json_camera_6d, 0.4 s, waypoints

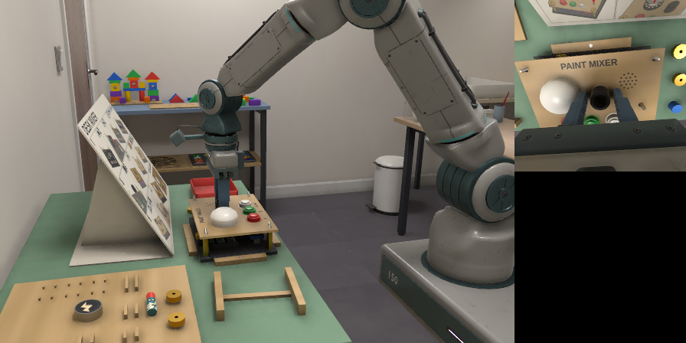R -74 68 993, -1 96 28, -24 -28 93, 40. Base. Camera 423, 0 -96 -29
{"arm": {"position": [-0.074, 0.068, 0.993], "rotation": [-0.972, 0.062, -0.228, -0.237, -0.278, 0.931], "gripper": 0.040}, "base": [0.000, 0.000, 0.000]}

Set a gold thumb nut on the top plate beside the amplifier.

{"arm": {"position": [-0.075, 0.044, 0.988], "rotation": [-0.998, 0.012, -0.062, -0.063, -0.285, 0.956], "gripper": 0.040}, "base": [0.000, 0.000, 0.000]}
